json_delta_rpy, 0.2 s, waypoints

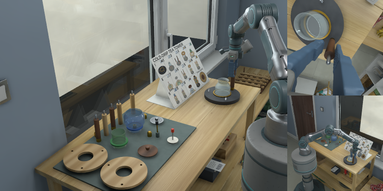R 459 -544 121, 0 0 -100, 14 -99 0, 30. Base. Camera -190 1222 946, 52 -72 -46, -82 -57 -4

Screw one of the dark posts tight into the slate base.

{"arm": {"position": {"x": -0.3, "y": 0.4, "z": 0.2}, "rotation": {"roll": 0.1, "pitch": 0.1, "yaw": -0.1}, "grip": 0.43}, "base": {"forward": 0.1, "left": 0.0, "turn_left": 0.0}}
